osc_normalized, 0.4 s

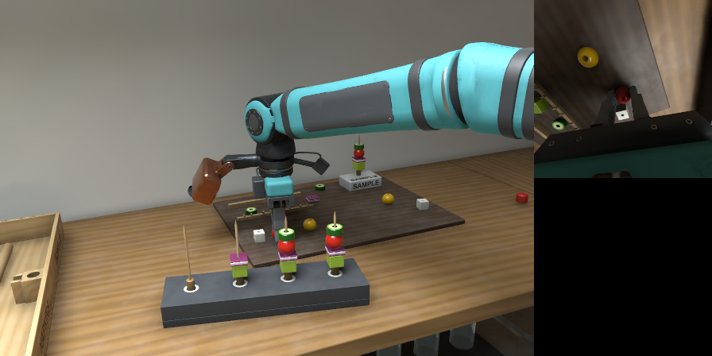R 639 436 29, 0 0 -100, -100 -7 0, 25. Base. Camera -182 475 419, 95 -3 -32, -4 -100 -5

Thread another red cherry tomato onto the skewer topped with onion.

[-0.269, 0.101, 0.327, 0.000, 0.000, 0.000, 0.57, 0.000, 0.000, 0.000]
